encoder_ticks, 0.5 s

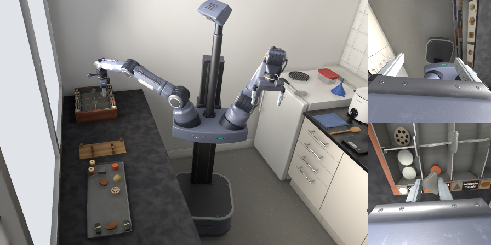R joints 113 49 -26 41 32 77 -58, -236 -730 146, 0 1 -100, -95 -30 0, 34. L joints -19 15 3 60 -21 111 15, 427 208 517, 0 0 -100, 0 -100 0, 110. Torso joints 563. Base. Camera 1723 -180 1248, -83 1 -56, -2 100 5
3330,2606,1755,2520,2412,2926,1387,34,1837,2224,2082,2732,1812,3309,2221,110,563,0,0,2048

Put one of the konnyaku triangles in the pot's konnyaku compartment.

3370,2655,1762,2421,2419,2965,1391,32,1837,2224,2082,2733,1812,3308,2221,110,563,0,0,2048
